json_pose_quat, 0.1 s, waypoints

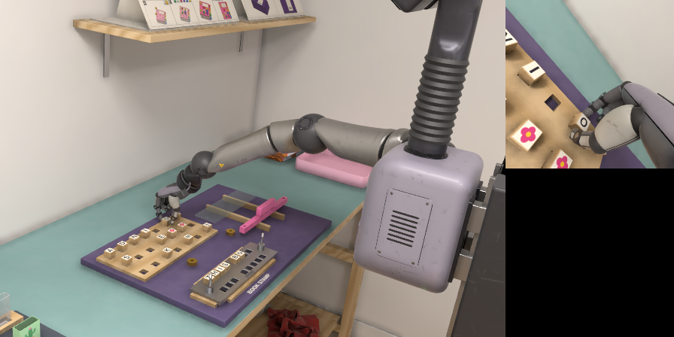R 692 -205 46, 0 0 -100, 100 -1 0, 12, tips 13 22 104, 13 57 105, 5 37 62, -8 34 55. Base. Camera -90 898 726, 41 -84 -36, -87 -48 11
{"arm": {"position": [0.692, -0.205, 0.046], "rotation": [0.001, -0.709, -0.705, 0.000], "gripper": 0.012, "thumb": [0.013, 0.022, 0.104], "index": [0.013, 0.057, 0.105], "middle": [0.005, 0.037, 0.062], "ring": [-0.008, 0.034, 0.055]}, "base": [0.000, 0.000, 0.000]}

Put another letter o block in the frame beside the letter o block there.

{"arm": {"position": [0.692, -0.205, 0.044], "rotation": [0.001, -0.705, -0.709, -0.002], "gripper": 0.009, "thumb": [0.012, 0.025, 0.105], "index": [0.013, 0.055, 0.105], "middle": [0.006, 0.037, 0.062], "ring": [-0.008, 0.034, 0.054]}, "base": [0.000, 0.001, 0.001]}
